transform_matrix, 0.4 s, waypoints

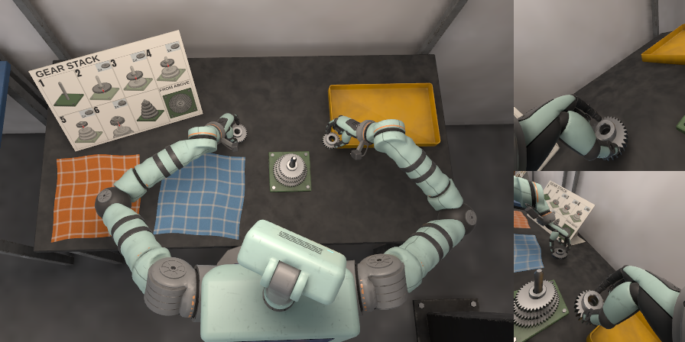R 473 -186 177, -14 30 -94, 90 45 1, 20, tips 13 17 105, 14 62 106, 6 38 53. L 542 88 64, -6 -34 -94, -98 18 -1, 29, tips 13 -11 105, 11 -68 105, 6 -37 53. Base. Camera 43 64 1399, 27 -3 -96, -3 -100 2
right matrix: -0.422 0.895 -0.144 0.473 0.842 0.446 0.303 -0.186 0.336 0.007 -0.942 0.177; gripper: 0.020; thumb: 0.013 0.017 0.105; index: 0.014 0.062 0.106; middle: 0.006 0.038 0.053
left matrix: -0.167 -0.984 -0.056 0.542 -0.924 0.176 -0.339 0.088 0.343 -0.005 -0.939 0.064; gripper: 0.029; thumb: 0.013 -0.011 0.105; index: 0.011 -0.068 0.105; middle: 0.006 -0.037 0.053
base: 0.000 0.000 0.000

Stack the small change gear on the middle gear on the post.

right matrix: -0.467 0.868 -0.169 0.452 0.816 0.497 0.295 -0.196 0.340 0.000 -0.940 0.200; gripper: 0.005; thumb: 0.016 0.050 0.092; index: 0.018 0.029 0.092; middle: 0.006 0.037 0.053
left matrix: -0.167 -0.984 -0.055 0.542 -0.924 0.175 -0.339 0.088 0.343 -0.006 -0.939 0.065; gripper: 0.014; thumb: 0.016 -0.046 0.094; index: 0.016 -0.035 0.095; middle: 0.006 -0.037 0.052
